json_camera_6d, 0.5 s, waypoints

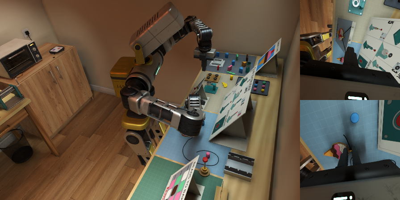R 248 161 1245, 12 76 63, 88 21 -42, 13. L 313 -182 1276, 12 76 64, 88 22 -43, 0. Base. Camera 982, -12 -76 -64
{"right": {"position": [0.248, 0.161, 1.245], "rotation": [0.459, -0.610, 0.646, 0.880, 0.212, -0.425], "gripper": 0.013}, "left": {"position": [0.313, -0.182, 1.276], "rotation": [0.463, -0.610, 0.643, 0.878, 0.216, -0.428], "gripper": 0.000}, "base": [0.000, 0.000, 0.000]}

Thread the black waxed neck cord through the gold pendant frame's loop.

{"right": {"position": [0.259, 0.149, 1.274], "rotation": [0.174, -0.644, 0.745, 0.977, 0.020, -0.212], "gripper": 0.013}, "left": {"position": [0.313, -0.182, 1.276], "rotation": [0.461, -0.609, 0.645, 0.879, 0.214, -0.426], "gripper": 0.000}, "base": [0.000, 0.000, 0.000]}
